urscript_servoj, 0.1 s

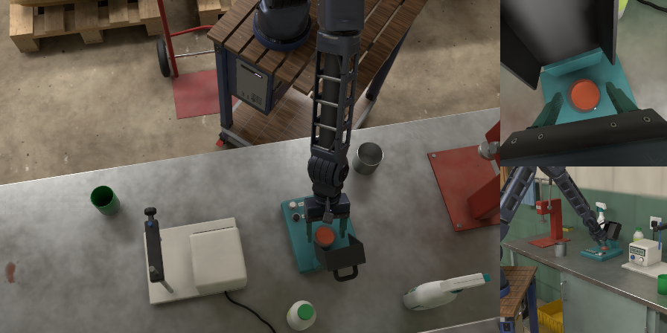R joints -46 32 -5 113 45 4 135, 711 430 57, 39 36 -85, 68 -73 0, 80. Camera 1116 437 1303, -33 -21 -92, -57 82 2
servoj([-0.8003, 0.5530, -0.0931, 1.9730, 0.7866, 0.0780, 2.3599])
rq_move(69)

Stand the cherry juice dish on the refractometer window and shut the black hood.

servoj([-0.8859, 0.4838, -0.2026, 1.9800, 0.6913, 0.1686, 2.4644])
rq_move(0)
